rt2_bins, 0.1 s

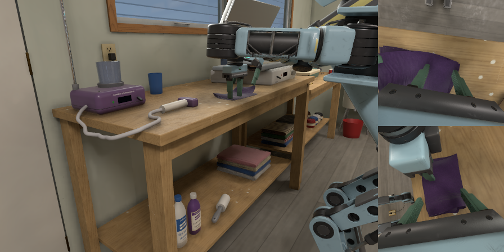R 525 -16 918, 2 55 -84, 100 -4 0, 92. L 510 88 877, 0 0 -100, 11 99 0, 55. Camera -20 1036 1064, 61 -74 -28, -78 -63 -4

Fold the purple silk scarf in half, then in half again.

0 128 128 122 128 128 128 56 128 128 128 128 128 128 127
